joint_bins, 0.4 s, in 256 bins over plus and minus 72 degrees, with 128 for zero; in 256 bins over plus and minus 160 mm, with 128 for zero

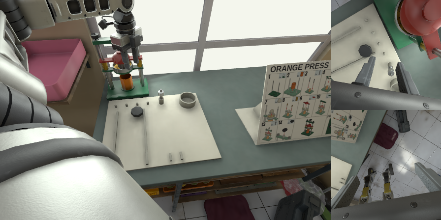R joints 124 33 -109 73 -63 99 -143, 505 -211 407, 0 0 -100, 0 -100 0, 110. L joints 110 77 -115 82 95 -86 -76, 419 510 215, 0 0 -100, 98 18 0, 42. Torso joints 469. Base. Head 41 48. Camera 99 52 541, 50 44 -74, 66 -75 0

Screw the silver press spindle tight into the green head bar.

128 128 128 128 128 128 128 255 116 108 122 126 134 147 166 96 127 128 128 128 128 128
